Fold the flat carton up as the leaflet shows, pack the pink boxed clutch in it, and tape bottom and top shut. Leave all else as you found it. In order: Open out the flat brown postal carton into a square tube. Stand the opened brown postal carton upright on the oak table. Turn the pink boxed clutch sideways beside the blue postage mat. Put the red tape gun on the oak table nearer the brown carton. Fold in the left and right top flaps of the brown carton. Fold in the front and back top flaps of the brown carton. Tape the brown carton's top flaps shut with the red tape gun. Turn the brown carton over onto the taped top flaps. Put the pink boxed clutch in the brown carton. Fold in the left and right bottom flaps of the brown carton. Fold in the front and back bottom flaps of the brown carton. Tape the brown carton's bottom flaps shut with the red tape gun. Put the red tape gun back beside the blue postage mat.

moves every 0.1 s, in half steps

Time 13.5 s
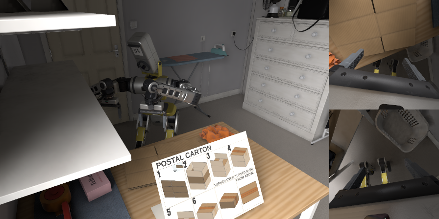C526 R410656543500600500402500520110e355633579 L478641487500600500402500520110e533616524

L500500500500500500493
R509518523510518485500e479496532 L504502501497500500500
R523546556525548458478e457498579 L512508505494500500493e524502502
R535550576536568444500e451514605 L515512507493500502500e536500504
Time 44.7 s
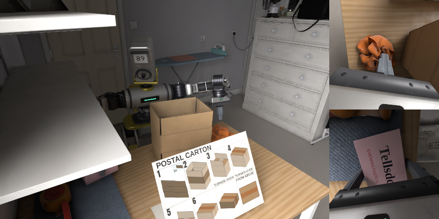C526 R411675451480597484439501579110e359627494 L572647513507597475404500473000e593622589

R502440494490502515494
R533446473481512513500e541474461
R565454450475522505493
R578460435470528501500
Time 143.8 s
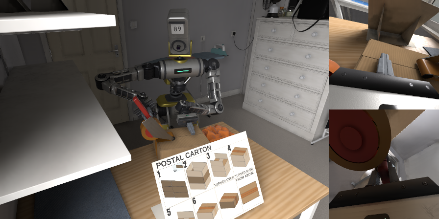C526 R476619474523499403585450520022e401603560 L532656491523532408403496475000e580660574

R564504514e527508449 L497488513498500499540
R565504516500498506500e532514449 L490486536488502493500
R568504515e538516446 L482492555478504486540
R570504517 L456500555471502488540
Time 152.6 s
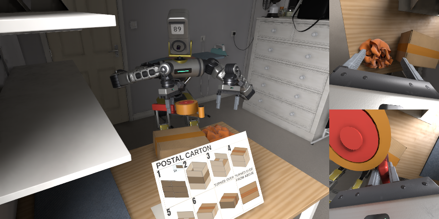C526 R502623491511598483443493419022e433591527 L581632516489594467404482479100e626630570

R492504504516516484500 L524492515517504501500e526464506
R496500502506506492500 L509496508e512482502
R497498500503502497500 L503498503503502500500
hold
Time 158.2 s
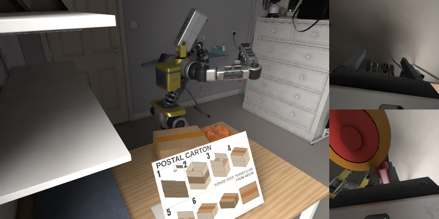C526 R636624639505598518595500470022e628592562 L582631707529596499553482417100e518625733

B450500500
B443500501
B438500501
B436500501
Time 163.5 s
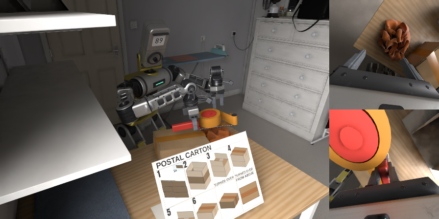C526 R531638474519598501504500400022e454604457 L577645548509595472439482422100e578637619

R500536500e500540500 L499538502e500540500
R500536500e500538500 L499538502e500540500
R500536500e500538500 L500538500e500540500
R500532500e502536501 L500536500e501538498
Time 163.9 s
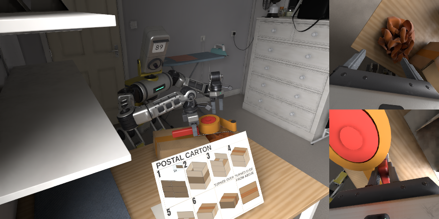C526 R531646474519598501504500400022e454613457 L577654548509595472439482422100e578646619

R500522500e504532501 L500526500e502532494
hold
hold
hold
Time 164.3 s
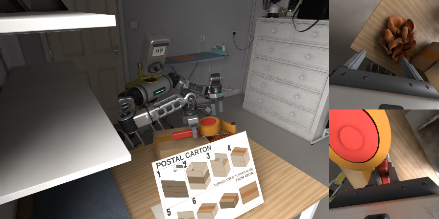C526 R531648474519598501504500400022e455617457 L577656548509595472440482422100e578650619

hold
hold
R455496494501528498500
R411492488500556500500
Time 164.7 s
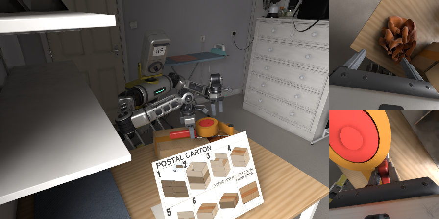C526 R525648473518598498490500401022e451617457 L577656548509595472440482422100e578650619

R394490484500566500500
R396494483501566498500
R399498480501568498500
R401502474500568497500
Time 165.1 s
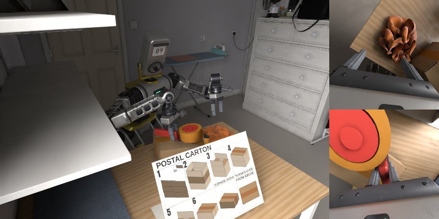C526 R503648469516598489443500418022e431618456 L577656548509595472439482422100e578650619

R405506470500566494500
R409512465500566494500
R413518461500566494500
R417522459499566492500
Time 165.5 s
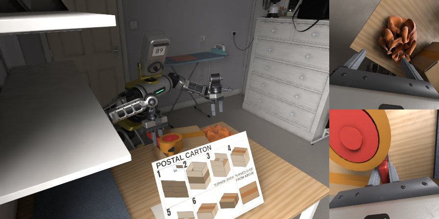C526 R484651461512598483411503455022e411620461 L577656548509595472439482422100e578650619

R421526454498566490500
R425530453501566490500
R429532448501564490500
R430532446499564489500e443504543
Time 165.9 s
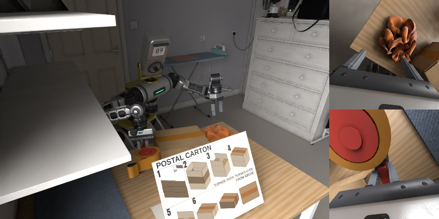C526 R468659450510597478401510503022e394621471 L577656548509595472439482422100e578650619

R433532446499566489500e450506541
R434532447500566487500e459504539
R436530449500564487500e465500536
R435526450500564487500e473500532
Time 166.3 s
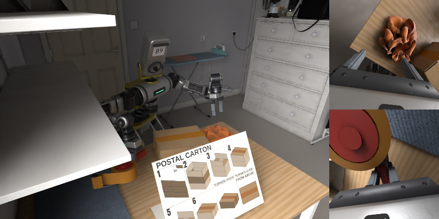C526 R454666438507597476416519550022e385622480 L577656548509595472439482422100e578650619

R436522452502564488500
R436520454503564487500
R436516454503564487500
R435510459505564488500
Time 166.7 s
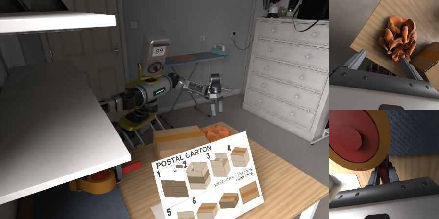C526 R440671428506597478452523585022e381621485 L577656548509595472439482422100e578650619

R436506462506564490500
R436504462508564491500e496502505
R436502462508564491500e500504500
R435500459509564492500e503502497
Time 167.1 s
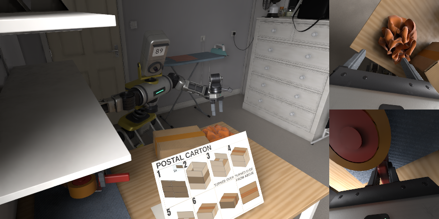C526 R426672419505598482500518598022e379622487 L577656548509595472439482422100e578650619

R435500459511564493500e507502488
R437500457509562495500e513504482
R437500457511562496500
R438502456513564497500
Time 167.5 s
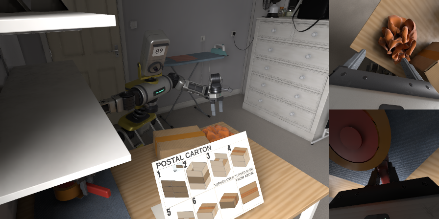C526 R412673410504599490547507588022e382622483 L577656548509595472439482422100e578650619

R440504450511564499500
R442504448513562500500
R447504451512556502500
R454506456510550503500
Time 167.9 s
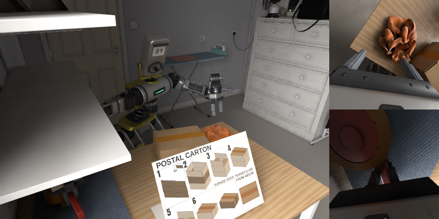C526 R400674399503600498581499559022e391622474 L577656548509595472439482422100e578650619

R463510463507540504500
R479522482505522504500
R493530496
R499528502
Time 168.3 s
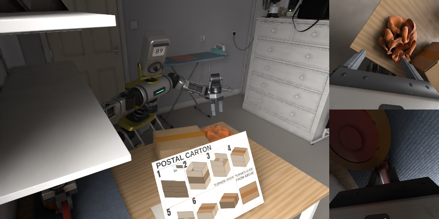C526 R396680395501600500588499547022e400623468 L577656548509595472439482422100e578650619

R500522503502500504532
R502510501
hold
hold
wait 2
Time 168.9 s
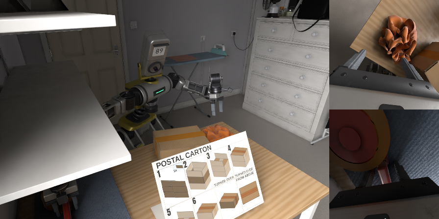C526 R397682395500600500588500547054e400623467 L577656548509595472439482422100e578650619

R500480500
R500458497497500497500
R502452491476500488500
R505456488456500478500
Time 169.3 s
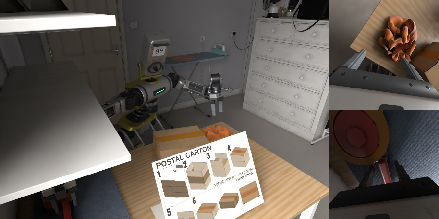C526 R397675394503600493588500547054e396622470 L577656548509596472440482422100e578650619

R505456488445500472500e405502588
R510452488442498467500e420514589 Le501504498
R536458507450486476500e436518582 Le500502500
R570470532462468492500e455512569
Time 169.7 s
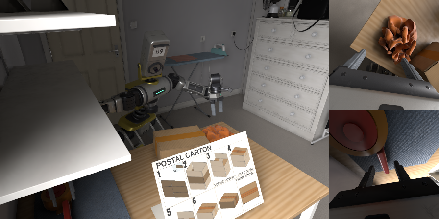C526 R400665393523587456586502550054e378624489 L577656548509595472440482422100e578650618

R592488549479458503500e474508543
R597504556495454506500e490504518
R597514558513456503500e505502491
R598516564530462499500
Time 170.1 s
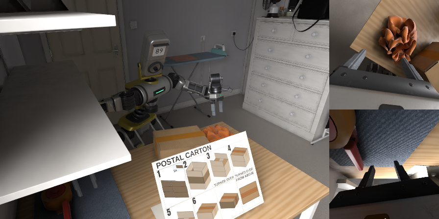C526 R420665405535585461566507575054e375625493 L577656548509595472439482422100e578650619

R598516567544468495500
R595516567552474491500
R567510548539484491500
R527504520518494497500
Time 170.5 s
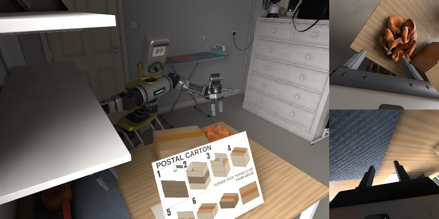C526 R439668418543590496551480584054e381623484 L577656548509595472440482422100e578650618

hold
hold
hold
R500500500
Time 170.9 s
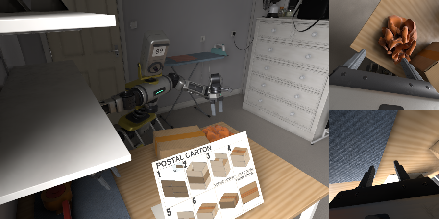C526 R439668418543590498551478583054e382623483 L577656548509595472439482422100e578650618

hold
hold
hold
hold
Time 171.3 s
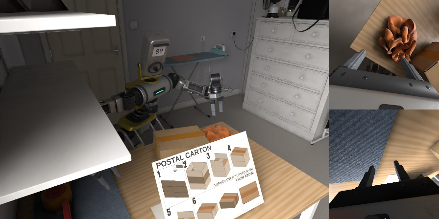C526 R439668419543590498551478583054e382623483 L577656548509595472439482422100e578650618

hold
hold
hold
hold
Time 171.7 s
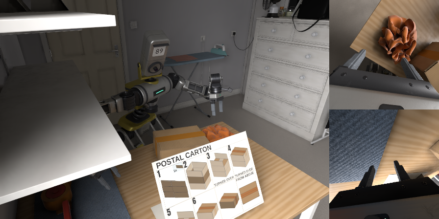C526 R439668419543590498551478583054e382623483 L577656548509595472439482422100e578650618

done
